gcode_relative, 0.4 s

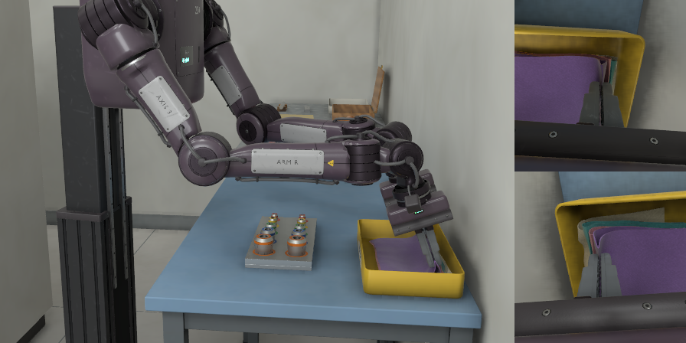R 663 -113 51, 34 5 -94, -93 -14 -34, 2. L 637 65 51, 33 5 -94, 93 13 34, 2. Base. Camera 629 -1294 493, -25 94 -23, 97 26 0

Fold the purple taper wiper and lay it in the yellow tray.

T1 G91 G1 X2.2 Y0.2 Z-1.9 A0.0 B0.0 C0.0 S1.3
T2 G91 G1 X2.7 Y0.6 Z-1.7 A0.0 B0.0 C0.0 S0.0
